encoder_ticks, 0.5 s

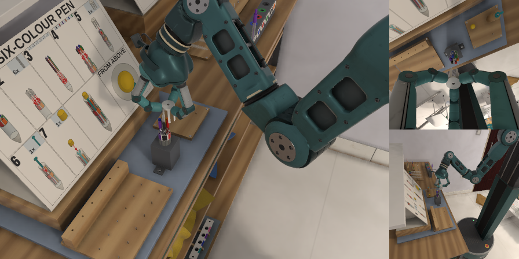R joints 21 15 113 35 -103 136, 463 -79 198, 0 0 -100, -78 -63 0, 22, tips 0 -21 136, 16 9 136, -16 9 136. Torso joints 758. Base. Camera 146 419 760, 32 -61 -73, -89 -46 0
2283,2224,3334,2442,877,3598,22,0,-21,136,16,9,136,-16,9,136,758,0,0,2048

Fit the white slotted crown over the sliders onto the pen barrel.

2273,2230,3332,2438,879,3610,8,0,-19,135,13,7,134,-12,7,134,758,0,0,2048
